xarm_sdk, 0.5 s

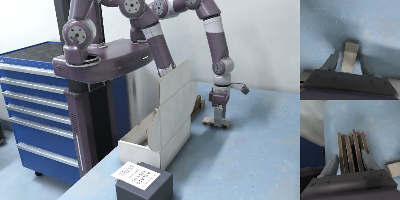R 291 148 73, -6 63 -77, 100 9 -1, 70. L 483 115 32, 0 0 -100, 18 -98 0, 65. Base. Camera 874 -867 571, -55 73 -40, 81 59 -5
right.set_servo_cartesian([290.8, 148.0, 72.6, -179.3, -39.6, 94.5])
right.set_gripper_position(631)
left.set_servo_cartesian([482.8, 114.9, 31.6, -180.0, 0.2, 10.6])
left.set_gripper_position(590)
base.move(0.0, 0.0, 0.0)

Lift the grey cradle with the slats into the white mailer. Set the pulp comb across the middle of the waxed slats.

right.set_servo_cartesian([290.1, 146.9, 68.2, -179.6, -39.2, 94.7])
right.set_gripper_position(468)
left.set_servo_cartesian([482.3, 114.4, 28.3, -180.0, 0.3, 10.6])
left.set_gripper_position(318)
